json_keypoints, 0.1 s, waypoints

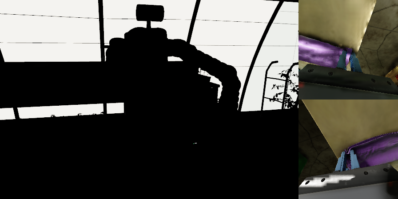R 951 12 816, -11 21 -97, -99 6 13, 14. L 965 94 816, -14 -20 -97, 99 -6 -13, 15. Base. Camera 1752 -375 1282, -95 22 -23, 22 98 1
{"right": {"points": [964.8, -13.1, 932.5, 968.0, 11.3, 813.8, 934.5, 13.5, 818.2]}, "left": {"points": [981.8, 117.9, 932.1, 981.7, 92.9, 813.5, 947.4, 94.9, 818.2]}, "base": [0.0, 0.0, 0.000]}

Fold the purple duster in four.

{"right": {"points": [965.7, -13.4, 930.1, 961.2, 11.2, 811.9, 934.7, 12.9, 816.3]}, "left": {"points": [982.7, 117.4, 929.5, 974.9, 92.5, 811.6, 947.7, 94.2, 816.3]}, "base": [0.0, 0.1, 0.000]}
